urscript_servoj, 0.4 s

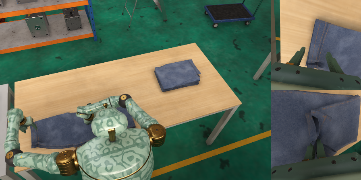R joints 94 -11 -104 74 -139 126 41, 430 31 48, 0 -43 -90, -1 -90 43, 8. L joints 72 65 -61 74 118 -109 41, 510 498 72, 0 -9 -100, 1 -100 9, 66. Torso joints 287. Base. Camera -382 64 1437, 58 -22 -79, -32 -95 2
servoj([1.6339, -0.1868, -1.8174, 1.2863, -2.4194, 2.2039, 0.7189]) # right
rq_move(237) # right
servoj([1.2487, 1.1419, -1.0659, 1.2846, 2.0671, -1.8973, 0.7094]) # left
rq_move(103) # left
set_torso([0.287])
set_base([0.000, 0.000, 0.0000])

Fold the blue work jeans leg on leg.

servoj([1.6080, -0.2404, -1.8098, 1.2084, -2.4182, 2.1772, 0.7150]) # right
rq_move(244) # right
servoj([1.2489, 1.1419, -1.0660, 1.2854, 2.0671, -1.8976, 0.7102]) # left
set_base([0.000, 0.000, -0.0002])
